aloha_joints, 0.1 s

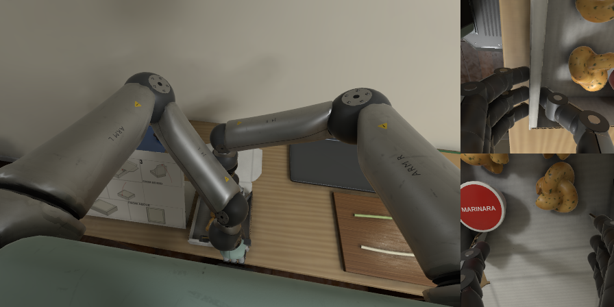R joints 85 -5 -117 85 -63 0 91, 423 73 59, -5 0 -100, 1 100 0, 111, tips 0 -63 149, 23 67 149, 0 66 149, -23 66 149. L joints 84 1 -131 125 -51 -35 24, 254 7 43, 8 -15 -99, 100 0 8, 4, tips 0 7 144, 23 -15 146, 0 -14 146, -23 -14 146. Torso joints 932. Base. Head 9 54. Camera 128 12 748, 57 9 -82, 15 -99 0
[1.472, 0.024, -2.291, 2.184, -0.886, -0.616, 0.423, 0.03, 0.000, 0.007, 0.144, 0.023, -0.015, 0.146, 0.000, -0.014, 0.146, -0.023, -0.014, 0.146, 1.480, -0.090, -2.050, 1.480, -1.094, -0.007, 1.589, 0.88, 0.000, -0.063, 0.149, 0.023, 0.067, 0.149, 0.000, 0.066, 0.149, -0.023, 0.066, 0.149, 0.932, 0.000, 0.000, 0.000, 0.150, 0.950]

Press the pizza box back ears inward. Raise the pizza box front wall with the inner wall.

[1.473, 0.022, -2.290, 2.185, -0.888, -0.617, 0.426, 0.00, 0.000, -0.014, 0.131, 0.023, -0.002, 0.141, 0.000, -0.002, 0.140, -0.023, 0.000, 0.141, 1.541, -0.040, -2.002, 1.539, -1.129, 0.019, 1.590, 0.63, 0.000, -0.042, 0.152, 0.023, 0.055, 0.152, 0.000, 0.054, 0.151, -0.023, 0.054, 0.151, 0.932, 0.000, 0.000, 0.000, 0.150, 0.950]
